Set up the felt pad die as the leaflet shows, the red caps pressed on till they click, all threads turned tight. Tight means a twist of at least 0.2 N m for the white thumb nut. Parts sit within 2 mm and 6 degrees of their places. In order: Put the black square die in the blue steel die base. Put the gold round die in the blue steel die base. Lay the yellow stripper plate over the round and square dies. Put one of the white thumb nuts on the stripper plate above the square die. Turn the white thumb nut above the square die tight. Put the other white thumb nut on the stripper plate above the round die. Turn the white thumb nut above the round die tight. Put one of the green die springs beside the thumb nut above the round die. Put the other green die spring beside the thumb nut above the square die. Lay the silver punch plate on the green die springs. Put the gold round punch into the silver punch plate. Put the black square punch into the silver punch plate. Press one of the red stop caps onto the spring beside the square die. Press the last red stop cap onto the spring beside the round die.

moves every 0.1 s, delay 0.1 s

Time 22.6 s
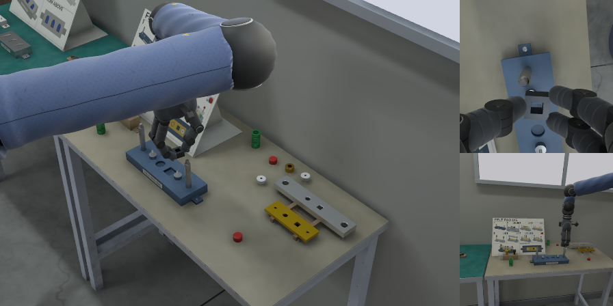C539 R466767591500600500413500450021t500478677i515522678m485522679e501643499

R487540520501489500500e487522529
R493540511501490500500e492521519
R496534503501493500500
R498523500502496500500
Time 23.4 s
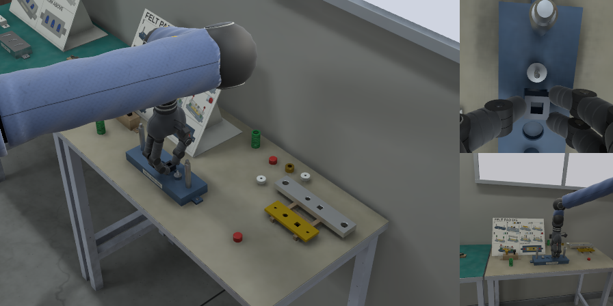C539 R461789599499600501423500436021t500478677i515522678m485522679e497653509

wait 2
R499499499
R500499499
hold
R499498499
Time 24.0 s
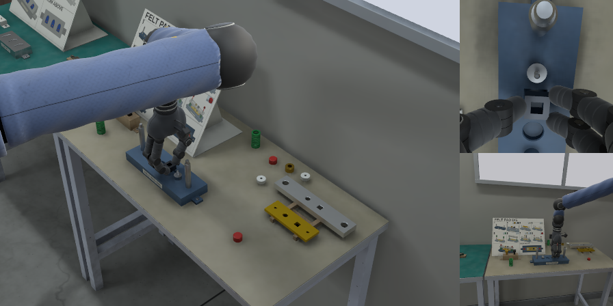C539 R461789599499600501423500436021t500478677i515522678m485522679e497653509

hold
hold
R499499500
R498501501499500499500
R498503502
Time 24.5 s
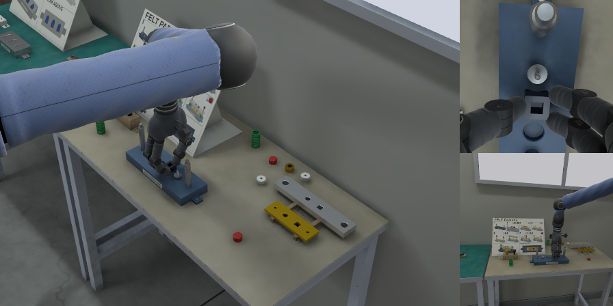C539 R461789599500600500423500436021t500478677i515522678m485522679e496654509

R498503502
R499503501
R499503500
R499502499
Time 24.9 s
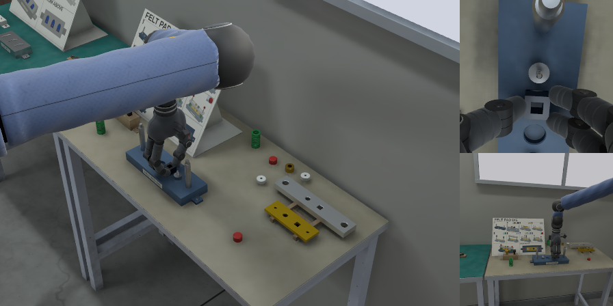C539 R461792600500600500423500436021t500478677i515522678m485522679e496655511

hold
hold
Rt500507498i500495498m500494498
Rt500502499i500498499m500498499
Rt500499500i500501500m500501500
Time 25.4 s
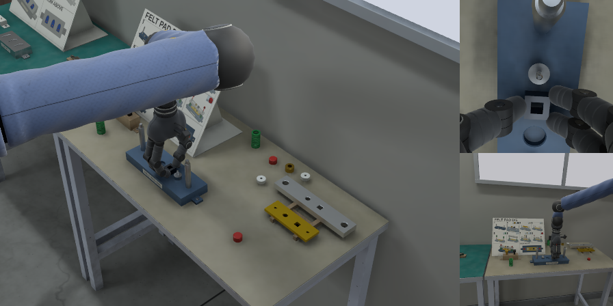C539 R461792600500600500423500436021t500478677i515522678m485522679e496655511

Rt500498500i500502500m500502500
Rt500497500i500503500m500503500
Rt500497500i500504500m500504500
Rt500497500i500502500
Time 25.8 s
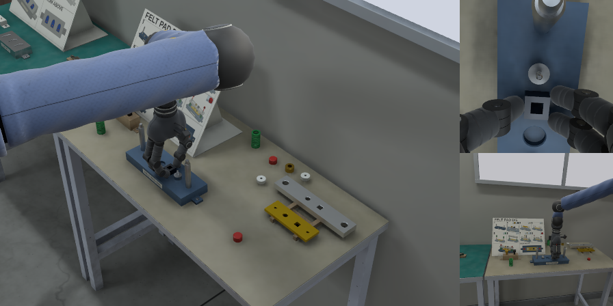C539 R461792600500600500423500436027t500475677i515525678m485524679e496655511

hold
Rm500500499
R498499500
hold
hold
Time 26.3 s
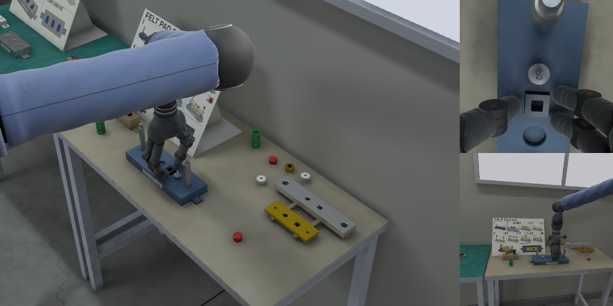C539 R461792600500600500423500436031t500473677i515526678m485526678e496655511

hold
R500484499499503500500t500499499i500501500m500501500
R504471499499508500500
R515464501500513500500t500499500
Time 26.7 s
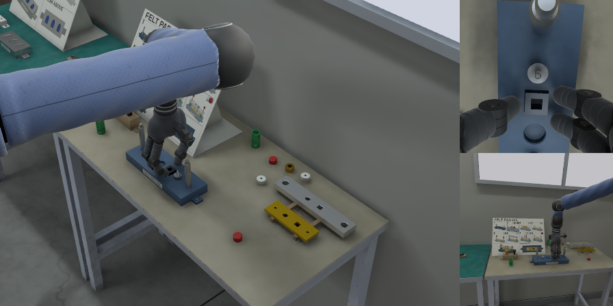C539 R462787600500600499420499440032t500472676i515527678m485527678e496653510

R527469500500516500500e506488487
R537478501500518500500e506491488
R543488502500518499500
R544496502500518499500
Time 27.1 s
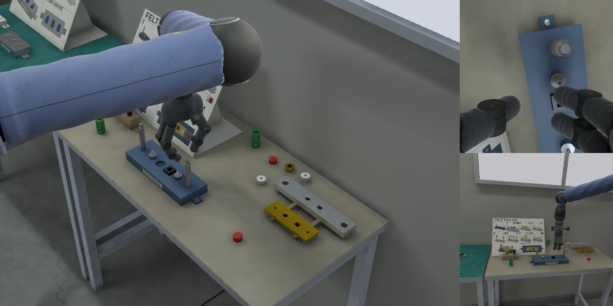C539 R476777600500600500408499461033t500472677i515527678m485527678e499648504

R545501502500519499500
R546500502500519499500
R545501502500518499500
R544501503500518499500
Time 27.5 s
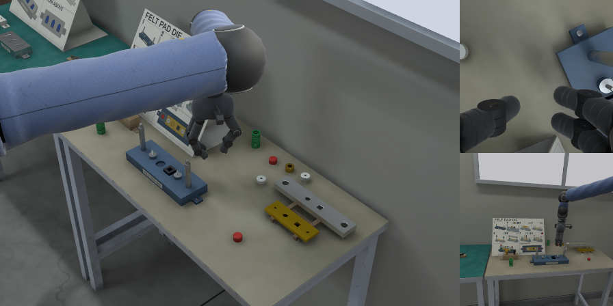C539 R496778601499600499401499488033t500472677i515527678m485527678e500651501

R544502504501518499500e499507505
R544502505501518499500e497506508
R545501506500518499500
R545500506500519499500
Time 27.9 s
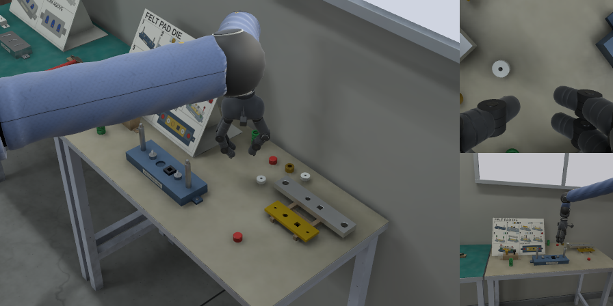C539 R515780603499600499401499514033t500472677i515527678m485527678e499653504

R544502506500519499500
R544504507501518498500
R542505508501518498500
R539510507500517498500
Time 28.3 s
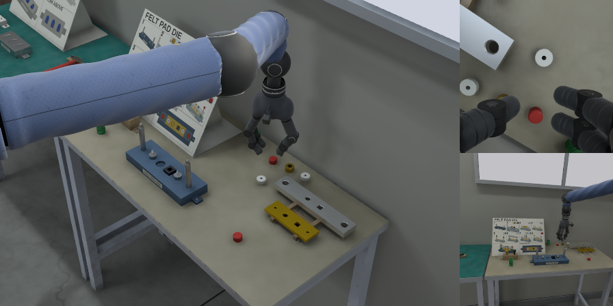C539 R534782606499600500408499540033t500472677i515527678m485527678e496659511

R533514506500516499500
R521518504500512499500
R510517501501508498500
R502510499501504498500
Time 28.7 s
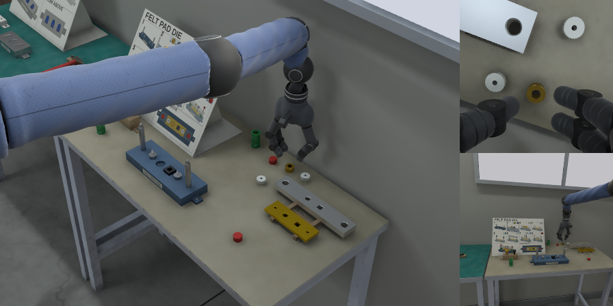C539 R545790608499600500417499556033t500472677i515527678m485527678e489667520

hold
R498498499500500499500
hold
R497499500
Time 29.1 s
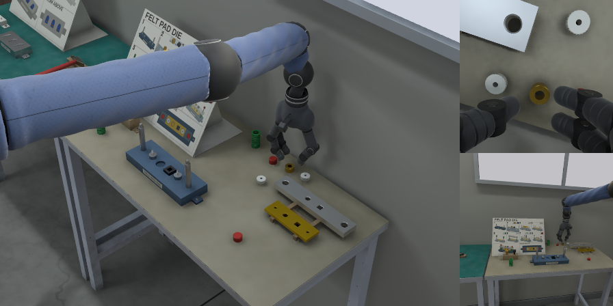C539 R545791608500600500418500557033t500472677i515527678m485527678e489668520

hold
R498498499
R498497498
hold
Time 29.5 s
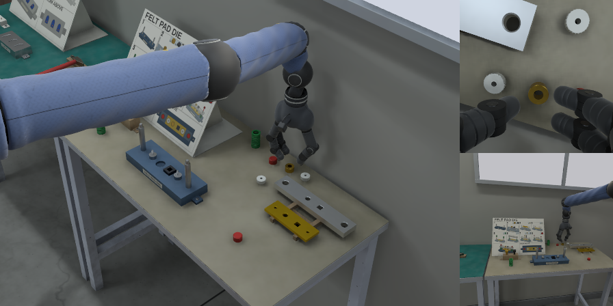C539 R545791608500600500418500557033t500472677i515527678m485527678e489668520

hold
hold
R497508497t500502500i500498500m500499500
R496516496t500505498i500496499m500497499
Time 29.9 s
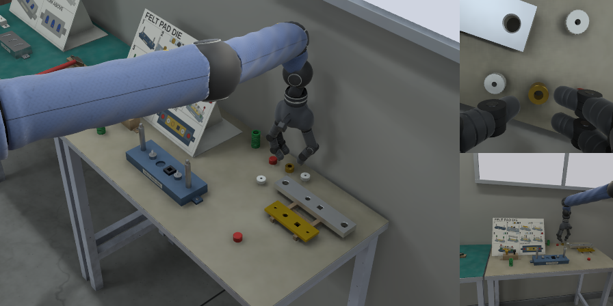C539 R545792608500600500418500557032t500472677i515527678m485527678e489668520

R496518496t500502500i500499500m500499500
R498513498t500504499i500497499m500497499
R498507498t500499500i500499500m500500501
Rt500499501i500500501
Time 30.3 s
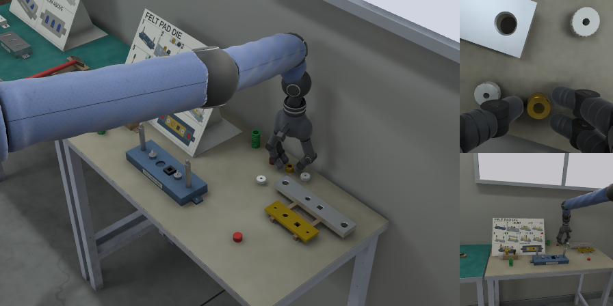C539 R545799607500600499418500557026t500476676i515524677m485525677e488673521

Rt500498501i500501501
Ri500501500
Rt500504500i500495500m500495500
Rt500505500i500494500
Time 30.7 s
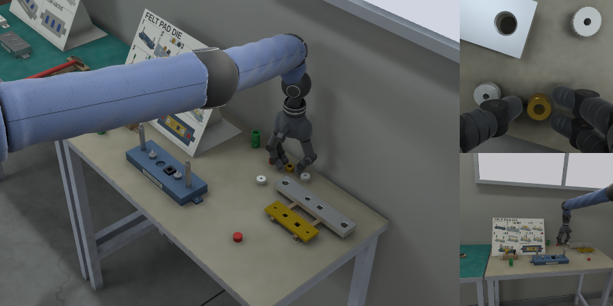C539 R545798607500600500418500557027t500475677i515524678m485525678e488672521

Rt500505500m500494500
Rt500505500i500494500m500494500
Rt500505500i500494500m500494500
Rt500501500i500494500m500499500
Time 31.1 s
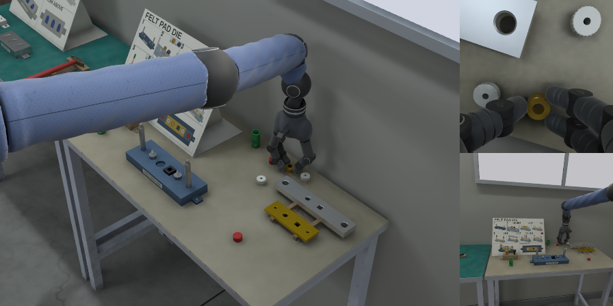C539 R545799607500600500418500557015t500480677i515517679m485519679e488672521

Rt500502499i500499499m500497499
Rt500505498i500497498m500495498
R498498499t500508497i500496498m500493498
hold
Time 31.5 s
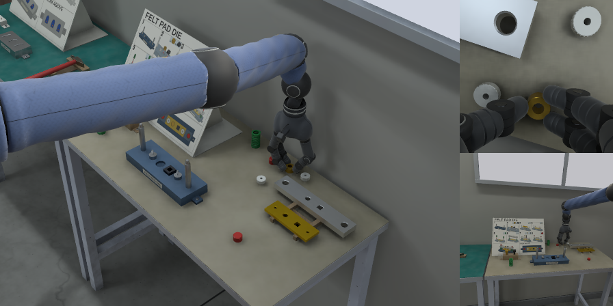C539 R545799607500600500418500557014t500481677i515516678m485518679e488672521

hold
hold
R493485498500496500500
R486474498500492500500e507482493
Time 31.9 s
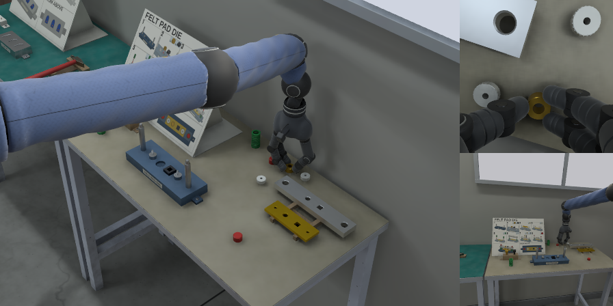C539 R544797607500600500417500556013t500481677i515516678m485518679e489671520

R473471499501487500500e512477486
R460479498500483500500t500508497i500495498
R453485499500482500500m500493497
R452491499499482501500t500509497i500494498
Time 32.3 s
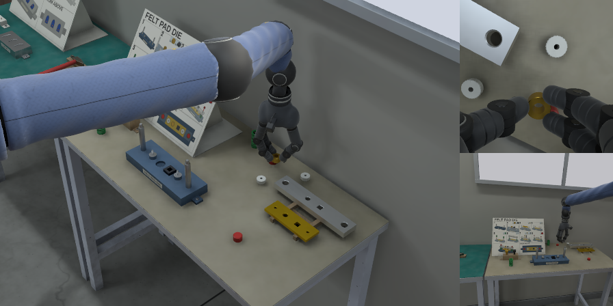C539 R530788607501600501407501536013t500481676i515516678m485518679e496661510

R452493499499481501500m500492497
R451493500500481501500i500494498
R451494500500482501500e500492501
R452494499500482501500
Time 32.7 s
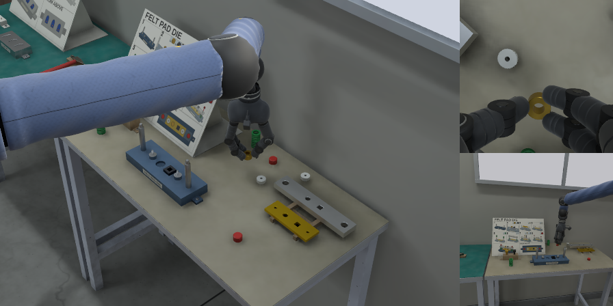C539 R510786607501600501401501510013t500481677i515515678m485518678e497657507

R451493500499482501500
R452495499499482501500
R451495500500481501500
R452494499500481501500
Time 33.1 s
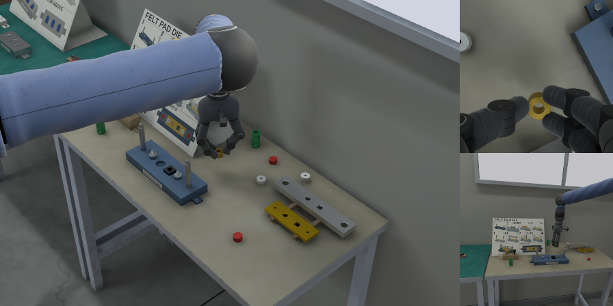C539 R490784608501600501401501483013t500481677i515515678m485518678e497654508

R452493499499482501500
R452494500499482501500
R451496500500482500500
R452499500500482500500e492495516
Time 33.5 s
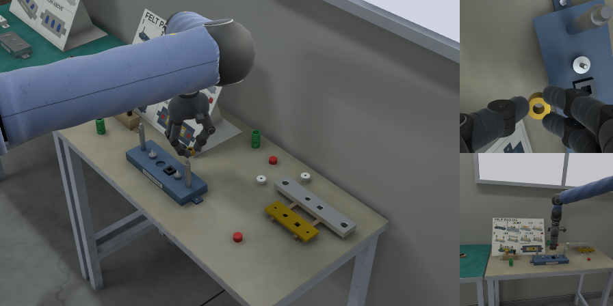C539 R470782608501600500409501458013t500481677i515515678m485518678e495652512

R456504499500483501500e490497518
R461509500499484501500
R474514500500488501500
R485518498500492501500
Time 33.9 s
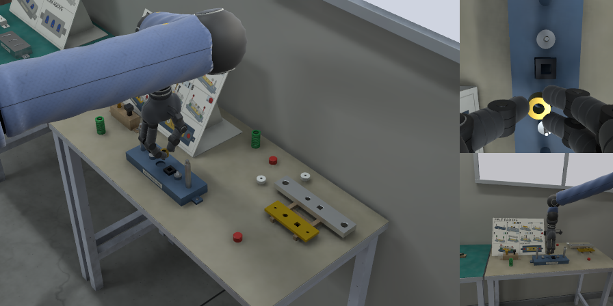C539 R455787608500600500421500439013t500481677i515515678m485518678e491652518

R496510499
R499502499500499500500
hold
hold
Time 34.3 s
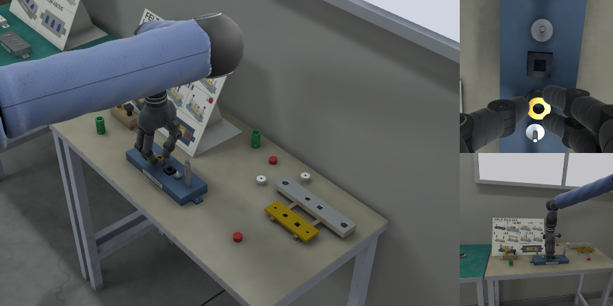C539 R454789608500600500423500436013t500481677i515515678m485518678e491654519

hold
hold
R499499500
R500499500
hold
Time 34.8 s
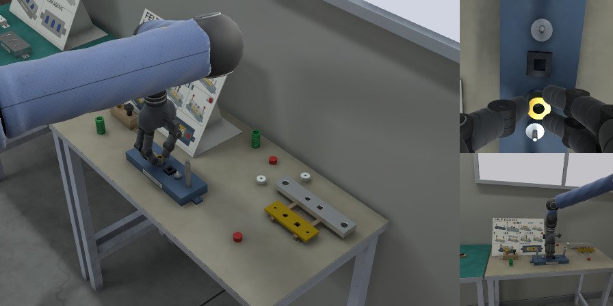C539 R454790608500600500423500436013t500481677i515515678m485518678e491654519

R499498500
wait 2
R499499500
R499501500500500499500
R498503500
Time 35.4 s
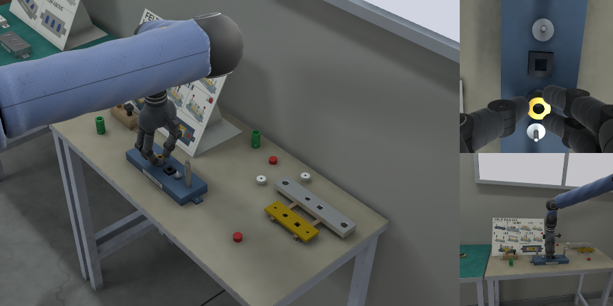C539 R454790608500600500423500436013t500481677i515515678m485518678e491654520

R498503500
R499502500
R499502500
hold
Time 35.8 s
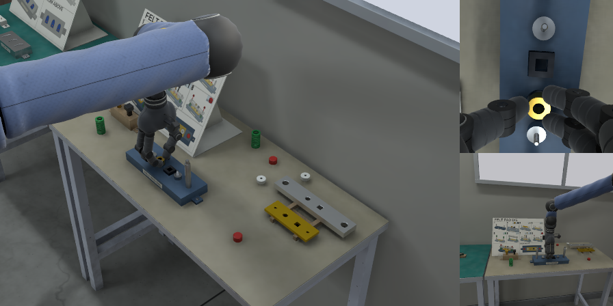C539 R454792608501600500423500436013t500481677i515515678m485518678e490655520

hold
hold
hold
R499499499t500507497i500496498m500495498
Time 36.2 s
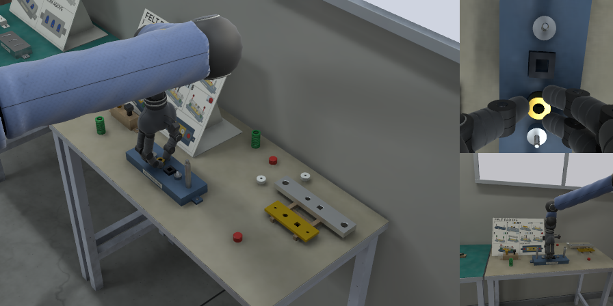C539 R454792608501600500423500436013t500481677i515515678m485518678e490655520

Rt500502499i500498499m500498499
Rt500499500i500501500m500501500
Rt500498500i500502500m500502500
Rt500497500i500504500m500503500
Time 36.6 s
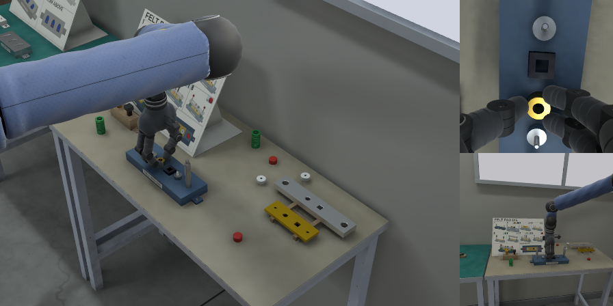C539 R454792608501600500423500436015t500480677i515516678m485518678e490655520

Rt500496500i500504500m500504500
Rt500498500i500504500
Rt500499500i500503500
hold
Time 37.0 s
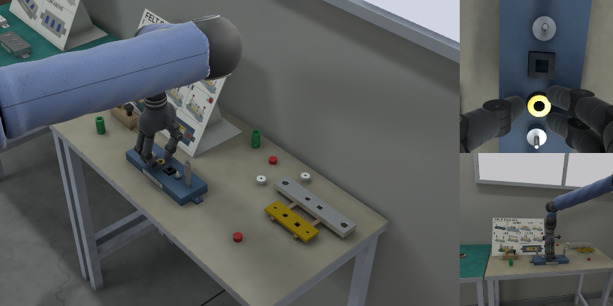C539 R454792608501600500423500436022t500476677i515521678m485522678e490655520

hold
R502486495t500492500i500508500m500508500
R508474489t500484500i500517500m500516500
R520473477t500485500
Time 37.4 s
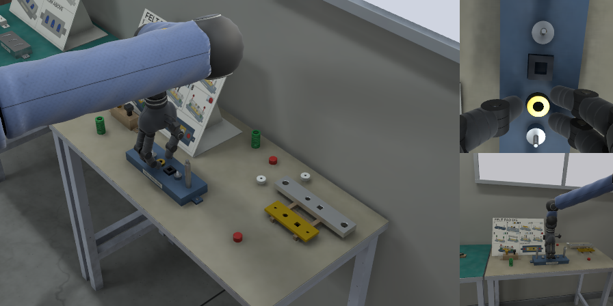C539 R456787607501600500423501436037t500469677i515529678m485529678e492652517

R529481465
R536488459
R537492458
R536496459
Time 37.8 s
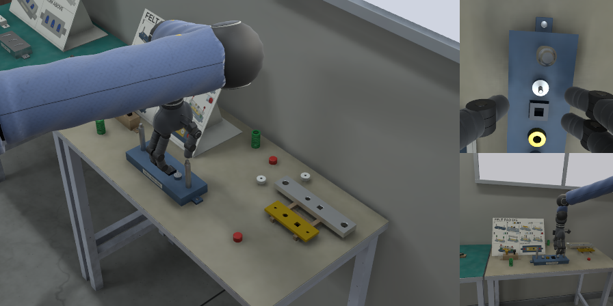C539 R470782591501600500423501436056t500460677i515539678m485538678e501649498

R535497459
R537497459500499499500e513497455
R538497460e512498455
R539497462e510500457
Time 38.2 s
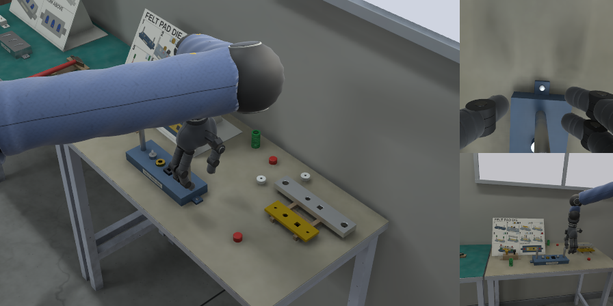C539 R486782574501600501424502435056t500460677i515539678m485538678e507648478

R542497464e509499458
R544498468500500499500e507500462
R546499471e505500467
R548498477501500499500
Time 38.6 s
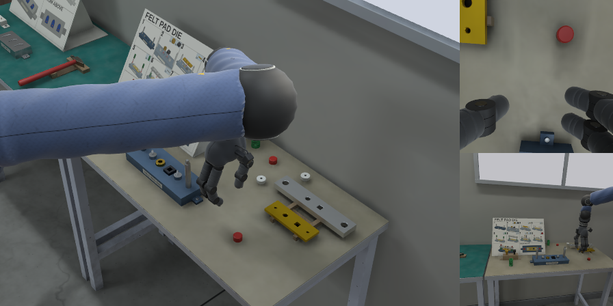C539 R505781560502600501424502435056t500460677i515539678m485538678e510647462

R550498483
R553499488
R552501493e500501501
R548506496500500498500
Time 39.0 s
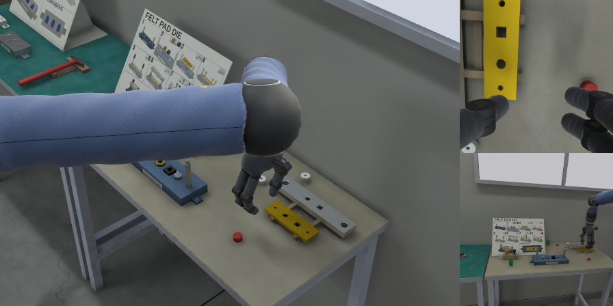C539 R527782554501600502424502435056t500460677i515539678m485538678e511648456

R541510498
R527516497501500498500
R514516498
R504510498
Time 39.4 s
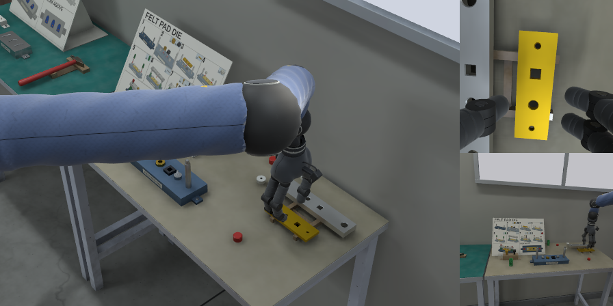C539 R540788553503600503424504435056t500460677i515539678m485538678e511651458

R500502500
hold
hold
hold
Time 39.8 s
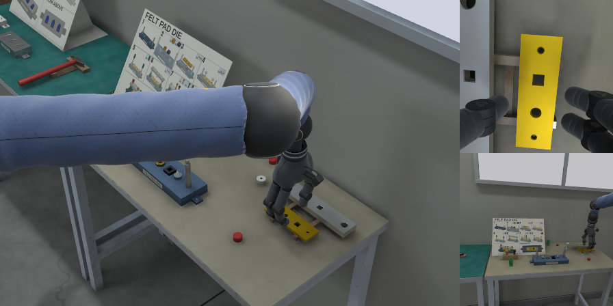C539 R541789553504600503424505435056t500460677i515539678m485538678e511651458

hold
R499508500500501500500
R499518500
R499520500
R499515499
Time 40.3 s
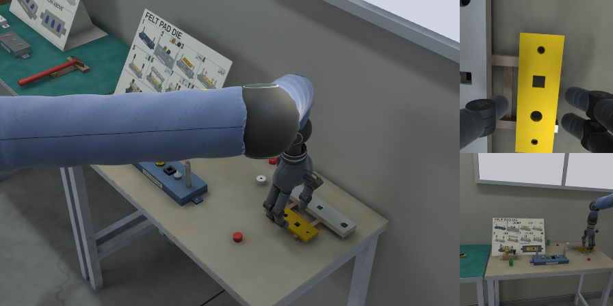C539 R541794554503600503423504436056t500460677i515539678m485538678e510654461

R499507499
hold
hold
hold
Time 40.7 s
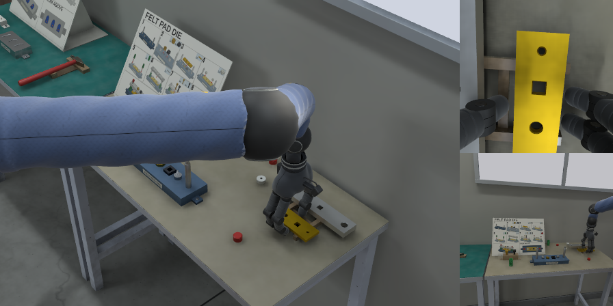C539 R541798554503600503423504436056t500460677i515539678m485538678e510655461

hold
hold
Rt500505500i500495500m500495500
hold
Rt500505500m500495500
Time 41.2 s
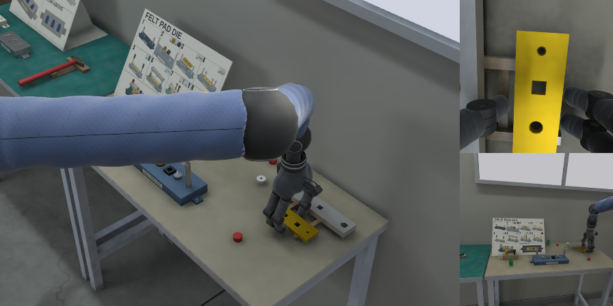C539 R541798554503600503423504436049t500463677i515536678m485535678e510655461

Rt500506500i500495500m500495500
Rt500506500m500495500
Rt500501499i500499500m500499499
Rt500506498i500496499m500495498
Rt500513496i500491498m500490497
Rt500517495i500488497m500487497
hold
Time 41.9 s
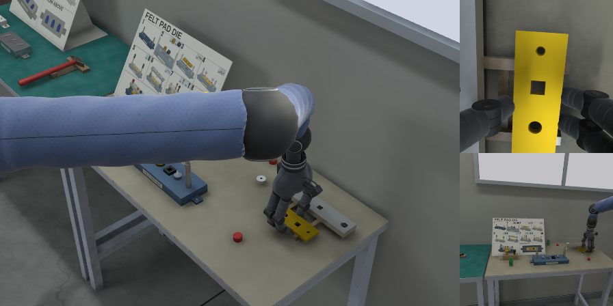C539 R541798554503600503423504436043t500467676i515533678m485533678e510655461

Ri500488497m500487497
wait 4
R498497499
hold
hold
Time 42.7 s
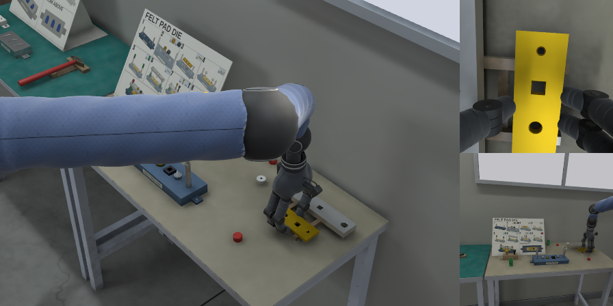C539 R541798553503600503423504436043t500467676i515533678m485533678e510655461

hold
R497485500
R493473502e501488499
R481465509
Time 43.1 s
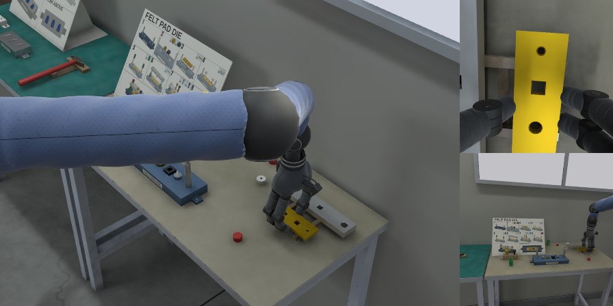C539 R540793554504600503423505436043t500467676i515533678m485533678e511653459

R468465515
R459468519
R455473521
R454476523e497492521
